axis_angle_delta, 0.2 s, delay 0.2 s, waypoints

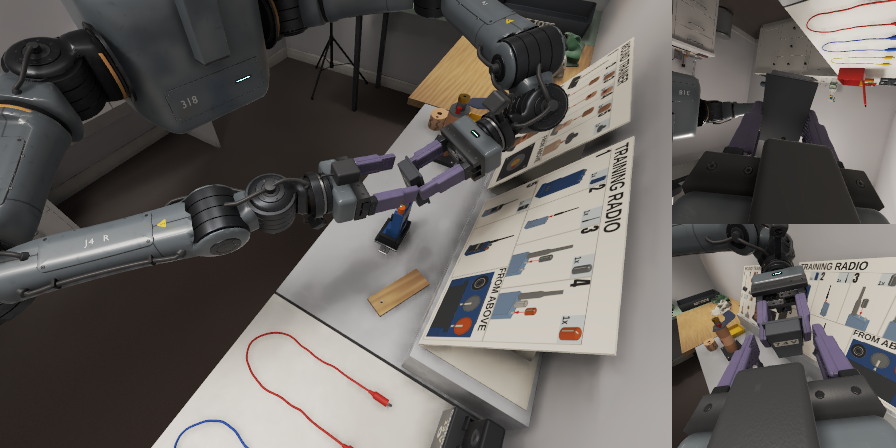R 534 58 324, 42 90 -7, 90 -43 0, 70. L 551 95 310, -38 -82 -43, 90 -43 0, 51. Base. Camera 717 -269 673, -43 43 -80, 71 71 0

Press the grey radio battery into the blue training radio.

right position: 0.4 0.8 0.0; rotation: -0.39 -0.33 -0.86 0.1
left position: 0.0 0.0 0.0; rotation: 0.37 -0.15 0.92 0.1; gripper: 4.1
base: 0.0 0.0 0.0
